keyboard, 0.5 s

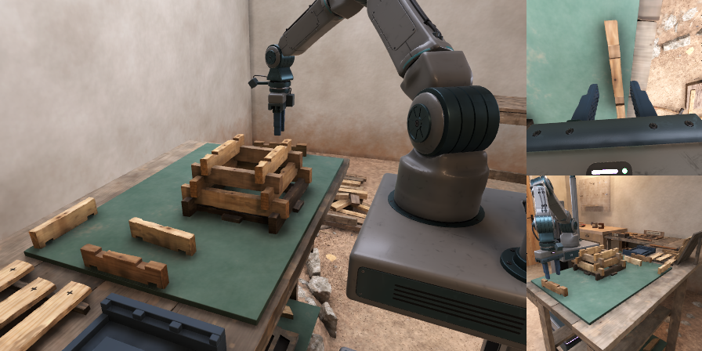R 46 325 1120, 0 100 -2, 25 2 97, 44. Base. Camera 423, -1 40 92, 100 2 0

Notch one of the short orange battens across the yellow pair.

> d1 f16 w3 q1
